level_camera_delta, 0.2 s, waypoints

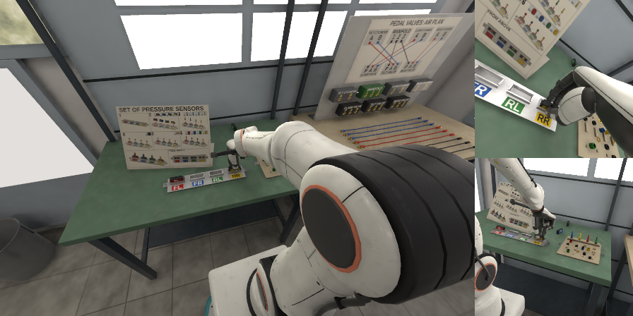R -14 587 550, -1 100 2, -19 -3 98, 13, tips 22 49 177, 34 83 178, 9 84 178, -14 60 80, -31 60 72. Base. Camera 1492, 0 70 72, 100 0 0

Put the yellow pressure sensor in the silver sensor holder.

R500500500500500501504t500497500i500503500m500503500r500500500l501500501 B500500500
